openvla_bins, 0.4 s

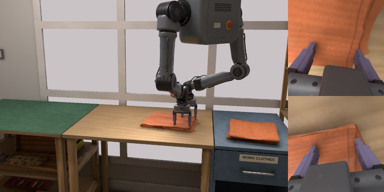R 309 136 2106, 4 97 23, 94 4 -33, 80. L 242 175 1941, 3 97 23, 94 4 -33, 84. Base. Camera 1478, 0 -97 -24

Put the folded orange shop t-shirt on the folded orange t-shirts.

138 121 125 133 124 145 169 140 126 113 133 125 141 177 128 128 128
